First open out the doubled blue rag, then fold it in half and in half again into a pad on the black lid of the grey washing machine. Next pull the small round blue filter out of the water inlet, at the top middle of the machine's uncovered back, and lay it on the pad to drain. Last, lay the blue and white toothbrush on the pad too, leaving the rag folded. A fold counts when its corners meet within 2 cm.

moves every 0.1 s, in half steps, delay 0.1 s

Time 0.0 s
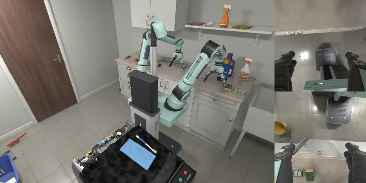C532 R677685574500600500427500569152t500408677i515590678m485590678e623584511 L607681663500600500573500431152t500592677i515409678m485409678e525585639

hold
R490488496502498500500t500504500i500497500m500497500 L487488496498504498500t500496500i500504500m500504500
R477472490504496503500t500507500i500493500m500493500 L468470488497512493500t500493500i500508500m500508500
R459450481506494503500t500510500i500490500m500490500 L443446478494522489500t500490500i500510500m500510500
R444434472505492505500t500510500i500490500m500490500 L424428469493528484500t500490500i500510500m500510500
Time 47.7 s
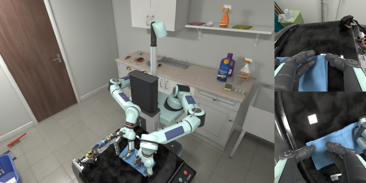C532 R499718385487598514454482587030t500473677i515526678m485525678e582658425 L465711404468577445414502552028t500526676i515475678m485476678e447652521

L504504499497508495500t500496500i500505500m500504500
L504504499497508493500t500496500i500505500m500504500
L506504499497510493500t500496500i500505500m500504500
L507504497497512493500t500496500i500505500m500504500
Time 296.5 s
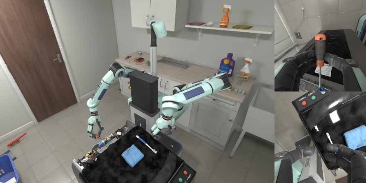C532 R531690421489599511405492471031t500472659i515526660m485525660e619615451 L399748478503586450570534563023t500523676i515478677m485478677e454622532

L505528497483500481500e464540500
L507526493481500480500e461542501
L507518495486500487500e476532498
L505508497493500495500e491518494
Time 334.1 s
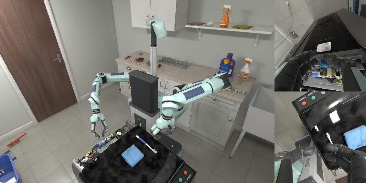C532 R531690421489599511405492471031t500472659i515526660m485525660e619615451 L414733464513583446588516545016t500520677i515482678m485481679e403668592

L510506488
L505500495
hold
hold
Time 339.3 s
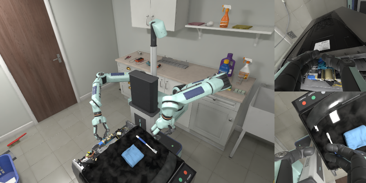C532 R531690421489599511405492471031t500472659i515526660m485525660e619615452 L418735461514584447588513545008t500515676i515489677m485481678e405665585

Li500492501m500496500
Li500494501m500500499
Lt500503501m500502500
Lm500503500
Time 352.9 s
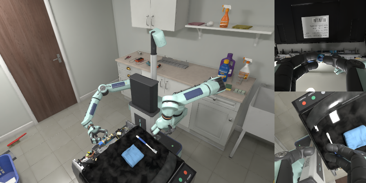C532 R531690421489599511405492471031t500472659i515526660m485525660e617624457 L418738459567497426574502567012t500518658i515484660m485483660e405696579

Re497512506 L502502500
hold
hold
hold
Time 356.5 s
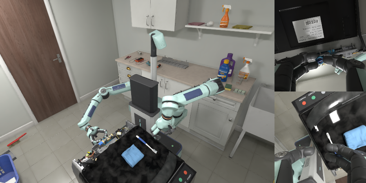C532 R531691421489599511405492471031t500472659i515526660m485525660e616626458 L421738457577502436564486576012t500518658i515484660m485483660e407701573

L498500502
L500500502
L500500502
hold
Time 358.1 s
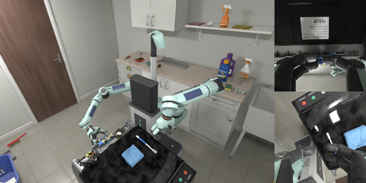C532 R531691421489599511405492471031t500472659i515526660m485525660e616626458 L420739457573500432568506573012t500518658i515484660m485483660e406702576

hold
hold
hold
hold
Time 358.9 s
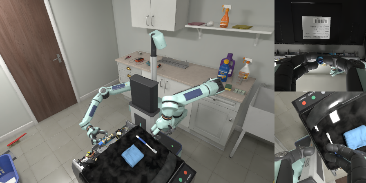C532 R531691421489599511405492471031t500472659i515526660m485525660e616626458 L420738457573499432568508573012t500518658i515484660m485483660e406703577

hold
hold
hold
hold
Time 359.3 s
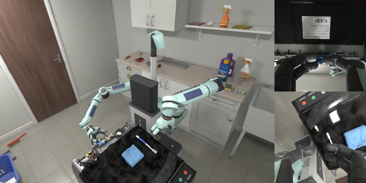C532 R531691421489599511405492471031t500472659i515526660m485525660e616626458 L420738457573499432568508573012t500518658i515484660m485483660e406703577

hold
L500500500502500498500t500499500i500501500
Lm500501500
hold
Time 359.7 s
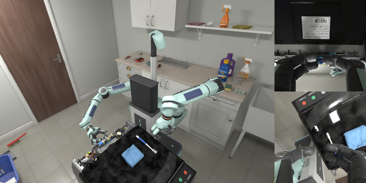C532 R531691421489599511405492471031t500472659i515526660m485525660e616626458 L420739457573499432568507573012t500518658i515484660m485483660e406703577

hold
Lt500499500
hold
hold
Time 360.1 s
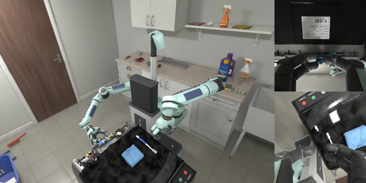C532 R531691421489599511405492471031t500472659i515526660m485525660e616626458 L420738457573499432568507573010t500517658i515484660m485484660e406702577

Li500501500
hold
Lm500501500
hold
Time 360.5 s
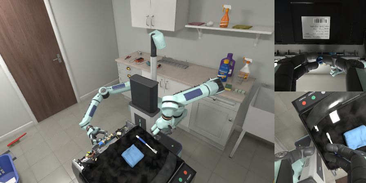C532 R531691421489599511405492471031t500472659i515526660m485525660e616626458 L420738457573499432568507573010t500517658i515485660m485484660e406702577

Lt500499500
L500500502500500498500t500499500i500504500m500500501
L502500502503500496500t500499500
L502500500505500497500t500501500i500504501
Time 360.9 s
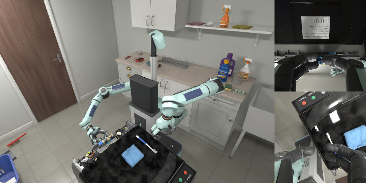C532 R531691421489599511405492471031t500472659i515526660m485525660e616626458 L420739457573499432568506573008t500516659i515487660m485484660e406703577

L500500500t500501500i500504500m500500499
Li500505500
Lt500498499i500500499m500502499
Lt500498500i500501500
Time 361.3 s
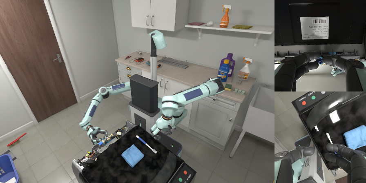C532 R531691421489599511405492471031t500472659i515526660m485525660e616626458 L420739457573500432568504573006t500517659i515492660m485484660e406702577

Lt500495500i500501500m500505500
Lt500499499i500501500m500501499
hold
hold
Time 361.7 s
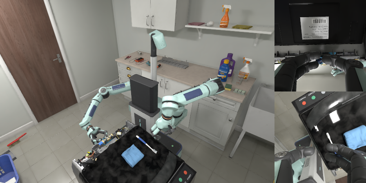C532 R531691421489599511405492471031t500472659i515526660m485525660e616626458 L420739457573500432568504573005t500516659i515492660m485484661e406702577

Lt500499499i500501500m500502499
hold
L500500502
hold
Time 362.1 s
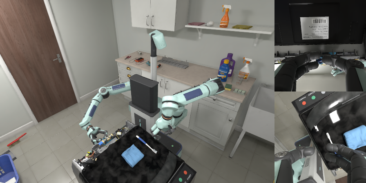C532 R531691421489599511405492471031t500472659i515526660m485525660e616626458 L420739457573500432568504573005t500516658i515493660m485484660e406702577

L498498502
hold
hold
hold
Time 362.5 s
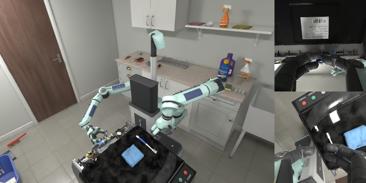C532 R531691421489599511405492471031t500472659i515526660m485525660e616626458 L420738457573500431568504573005t500516658i515493660m485484660e406702577

hold
hold
hold
L500500502
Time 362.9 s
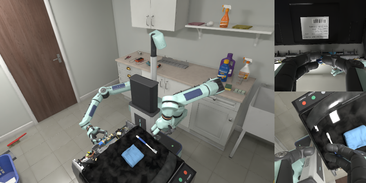C532 R531691421489599511405492471031t500472659i515526660m485525660e616626458 L420738457573500432568504573005t500516658i515493660m485484660e406702577

hold
L497500504
L495500503
L495500505
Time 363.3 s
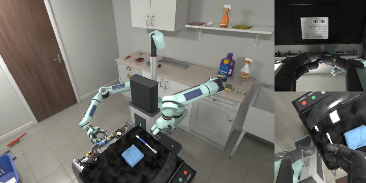C532 R531691421489599511405492471031t500472659i515526660m485525660e616626458 L419739458573500432568504573005t500516658i515493660m485484660e406702577

L495500505
L495500505
L495500505
L495500507
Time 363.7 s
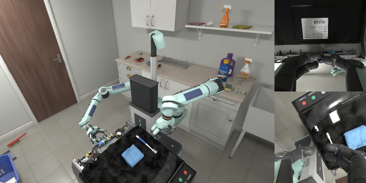C532 R531691421489599511405492471031t500472659i515526660m485525660e616626458 L418739459573500432568504573005t500516658i515493660m485484660e406702578

L493500507
L493500505
L495500505
hold
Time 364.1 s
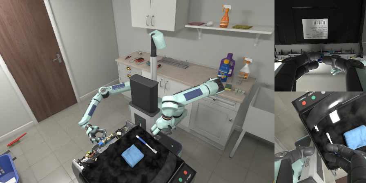C532 R531691421489599511405492471031t500472659i515526660m485525660e616626458 L417739460573500432568504573005t500516658i515493660m485484660e405703579

hold
hold
hold
hold
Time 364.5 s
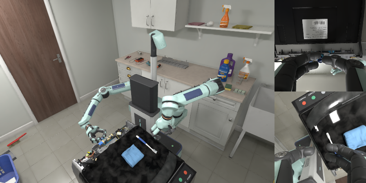C532 R531691421489599511405492471031t500472659i515526660m485525660e616626458 L417739460573500432568504573005t500516658i515493660m485484660e405703579

L498492502497496506500
L495484505492492513500
L495474507488486522500
L494468509485482528500
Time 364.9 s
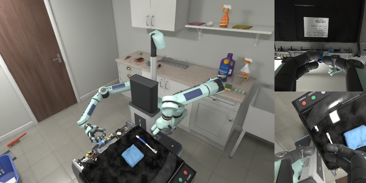C532 R531691421489599511405492471031t500472659i515526660m485525660e616626458 L416737461575502434565511575005t500516658i515493660m485484660e406702578

L494462509485480530500
L494464509485480530500
L496464510483480529500
L496464510483482529500
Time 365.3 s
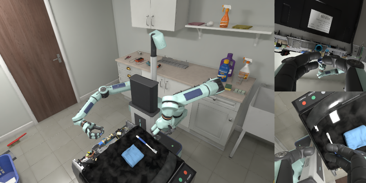C532 R531691421489599511405492471031t500472659i515526660m485525660e616626458 L415729463583512445549533581005t500516658i515493660m485484660e407697572

L497462508485482530500e509462469
L499460506485480530500
L503460505484480532500
L505460505482480531500
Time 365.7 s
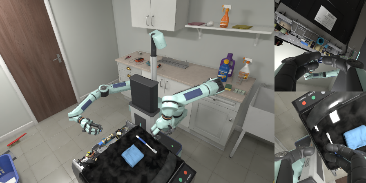C532 R531691421489599511405492471031t500472659i515526660m485525660e616626458 L415722465586525455528551581005t500516658i515493660m485484660e409690566

L505460505483480529500
L508460503485480530500
L510458502485480530500e512466488
L512456502485480530500e512466492
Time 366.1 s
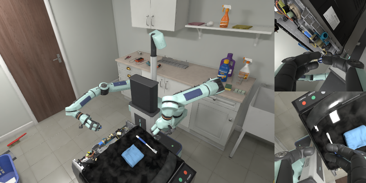C532 R531691421489599511405492471031t500472659i515526660m485525660e616626458 L416713466584539463504565576005t500516658i515493660m485484660e411682563

L512458502485480530500
L512458500485480530500
L514460498485482530500
L519460497483482529500
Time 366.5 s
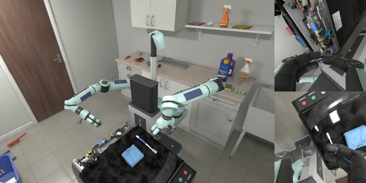C532 R531691421489599511405492471031t500472659i515526660m485525660e616626458 L418705467579553469478571567005t500516658i515493660m485484660e414674561

L521462494482480531500
L524464490482480531500
L529466485484480532500
L534470481482480533500
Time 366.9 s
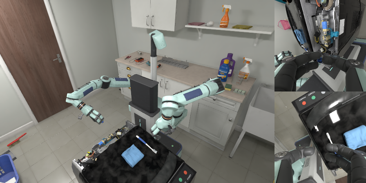C532 R531691421489599511405492471031t500472659i515526660m485525660e616626458 L423698465569566472453571553005t500516658i515493660m485484660e417664561

L542476471482478533500
L552482460482478533500e528454489
L568492445482478535500
L583498433479478537500
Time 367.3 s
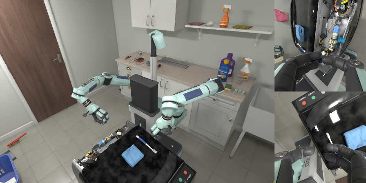C532 R531691421489599511405492471031t500472659i515526660m485525660e616626458 L432693458556579473429562534005t500516658i515493660m485484660e422655560

L590504424479478539500
L593506421479478539500
L595508421477476539500
L595508421477476539500
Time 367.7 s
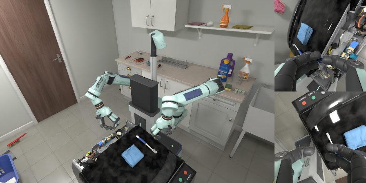C532 R531691421489599511405492471031t500472659i515526660m485525660e616626458 L451694442537587469410543512005t500516658i515493660m485484660e430648552

L593508421477476537500e555480451
L593508421477478537500
L591510422479478537500
L583514429480480533500
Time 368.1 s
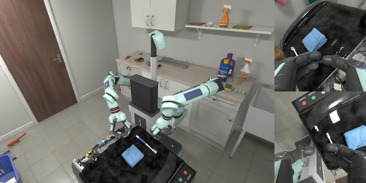C532 R531691421489599511405492471031t500472659i515526660m485525660e616626458 L470696425519590461402517490005t500516658i515493660m485484660e441645541

L567522443486486524500
L548530460489492514500
L531536471493496507500
L520538479
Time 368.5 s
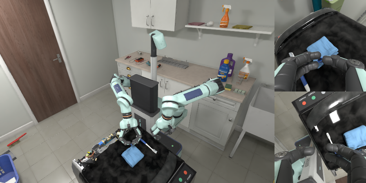C532 R531691421489599511405492471031t500472659i515526660m485525660e616626458 L482701414509588454402500479005t500516658i515493660m485484660e451646531

L515532486
L510522492
L505512497
hold
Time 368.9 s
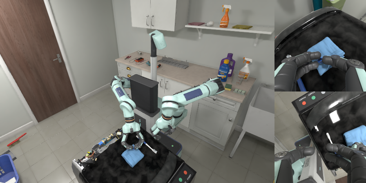C532 R531691421489599511405492471031t500472659i515526660m485525660e616626458 L485707411509588453402499479005t500516658i515493660m485484660e452649528

hold
hold
L500504500
L500510502
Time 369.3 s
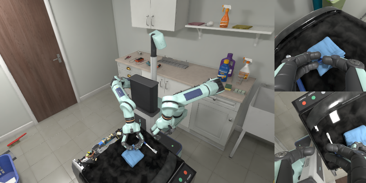C532 R531691421489599511405492471031t500472659i515526660m485525660e616626458 L485707411509588453402499479005t500516658i515493660m485484660e452649528

L498514502
L498512502
hold
hold
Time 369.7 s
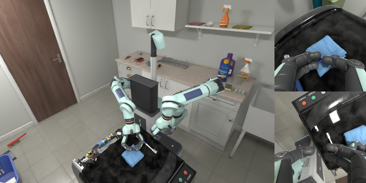C532 R531691421489599511405492471031t500472659i515526660m485525660e616626458 L485710411509588453402499479005t500516658i515493660m485484660e451650528

hold
L500500500t500499500m500501499
Lt500500499m500501500
Lt500501500i500499500m500499500
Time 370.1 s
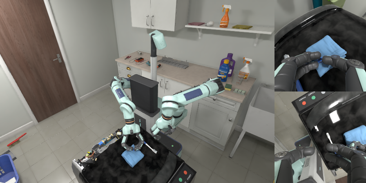C532 R531691421489599511405492471031t500472659i515526660m485525660e616626458 L485710411509588453402499479005t500516658i515493660m485484660e451650528

hold
Lt500502500i500498500m500498500
Lt500505500i500491500m500495500
Lt500506500i500487500m500494500
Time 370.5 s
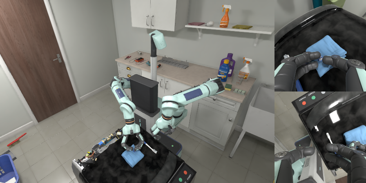C532 R531691421489599511405492471031t500472659i515526660m485525660e616626458 L485710411509588453402499479008t500518658i515492660m485483660e451650528

L500498502t500504501m500496500
L499490506m500499500
L496480510m500501500
L493468519t500499500
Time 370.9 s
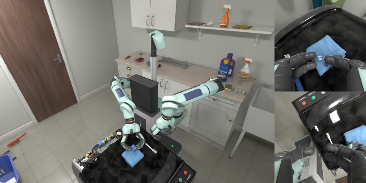C532 R531691421489599511405492471031t500472659i515526660m485525660e616626458 L485709412509588453402499479021t500523659i515480660m485478660e451650529

L487458528
L478452545
L469452560
L463450571502500500500
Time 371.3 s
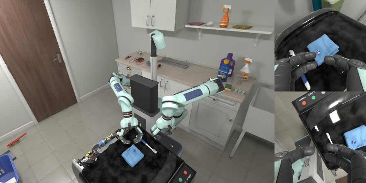C532 R531691421489599511405492471031t500472659i515526660m485525660e616626458 L481700419509588453402499479020t500522659i515479660m485479660e448645535

R498500502 L460452578
R487502506500492500500 L460452580
R469506513502484498500 L457452582
R452510520503476496500 L455450582
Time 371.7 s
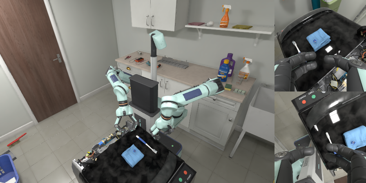C532 R529691422488599511406492467031t500472659i515526660m485525660e615626458 L473690435509588453402499480020t500522659i515479660m485479660e441636551

R437514524503470496500 L458450580
R431514525503468496500 L458450580
R430514527505466497500 L458450580
R430514527504466499500 L458452580e497468585
